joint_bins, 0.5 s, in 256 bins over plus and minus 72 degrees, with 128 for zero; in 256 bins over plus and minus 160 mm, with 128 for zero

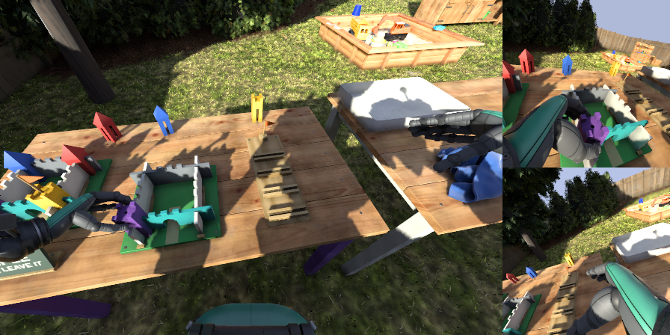R joints -36 57 56 123 110 -55 28, 416 -337 300, 14 81 -57, 98 -18 -1, 96, tips 15 -12 123, 21 106 124, 4 106 125, -13 107 122, -28 104 102. L joints -28 26 35 122 87 -59 3, 368 313 108, 14 -74 -65, -99 -16 -2, 47, tips 18 -12 125, 22 -74 126, 5 -73 126, -13 -90 122, -27 -90 109. Torso joints 224. Base. Head 0 41. Camera 147 0 550, 64 0 -77, 0 -100 0

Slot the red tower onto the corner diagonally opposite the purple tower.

128 128 128 128 128 128 128 255 128 128 128 128 128 128 128 128 128 128 128 128 128 128 128 127 135 145 130 139 117 134 165 126 128 128 127 123 128 128 122 127 128 129 128 128 128 129 128 128 128 128 128 128
